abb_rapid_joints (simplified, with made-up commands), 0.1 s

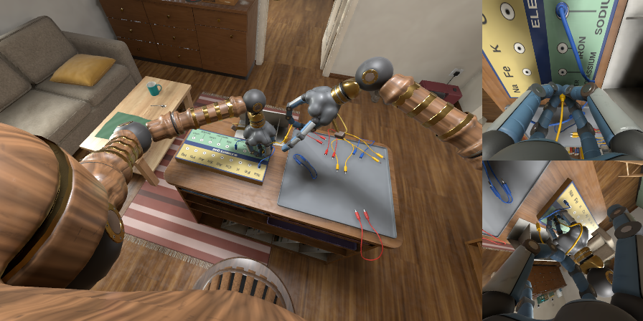R joints 42 75 -85 107 94 -68 -29, 655 11 270, -1 58 -82, -1 82 58, 0, tips 0 -7 163, 116 0 177, 0 8 163, -127 0 173. L joints 44 58 -90 101 65 -87 -79, 647 99 61, -1 -20 -98, 70 70 -15, 4, tips 0 10 177, 10 0 178, 1 -14 178, -14 0 177. Torso joints 379. Base. Camera 103 22 811, 53 17 -83, 31 -95 0
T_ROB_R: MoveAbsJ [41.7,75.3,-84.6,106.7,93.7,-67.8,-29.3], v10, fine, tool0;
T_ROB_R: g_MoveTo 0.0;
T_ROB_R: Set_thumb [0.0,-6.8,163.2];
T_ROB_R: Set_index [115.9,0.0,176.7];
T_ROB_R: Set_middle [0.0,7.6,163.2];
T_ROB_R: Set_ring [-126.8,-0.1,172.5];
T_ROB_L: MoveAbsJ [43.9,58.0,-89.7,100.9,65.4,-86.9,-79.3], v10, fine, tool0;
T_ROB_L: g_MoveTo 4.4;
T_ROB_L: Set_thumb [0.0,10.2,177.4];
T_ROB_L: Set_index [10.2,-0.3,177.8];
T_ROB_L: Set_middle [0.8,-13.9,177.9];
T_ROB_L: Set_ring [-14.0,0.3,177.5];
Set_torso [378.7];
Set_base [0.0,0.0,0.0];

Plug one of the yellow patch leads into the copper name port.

T_ROB_R: MoveAbsJ [41.7,75.3,-84.6,106.6,93.8,-67.9,-29.4], v10, fine, tool0;
T_ROB_R: Set_thumb [0.0,-0.6,158.2];
T_ROB_R: Set_index [115.7,0.0,176.8];
T_ROB_R: Set_middle [0.1,-2.0,156.3];
T_ROB_R: Set_ring [-129.2,-0.1,171.1];
T_ROB_L: MoveAbsJ [43.8,57.9,-89.8,100.8,65.3,-86.9,-79.3], v20, fine, tool0;
T_ROB_L: g_MoveTo 0.0;
T_ROB_L: Set_thumb [0.0,-13.7,160.3];
T_ROB_L: Set_index [-25.4,0.0,149.6];
T_ROB_L: Set_middle [-0.3,22.1,150.6];
T_ROB_L: Set_ring [21.7,0.0,150.4];
Set_base [0.1,-0.1,0.0];
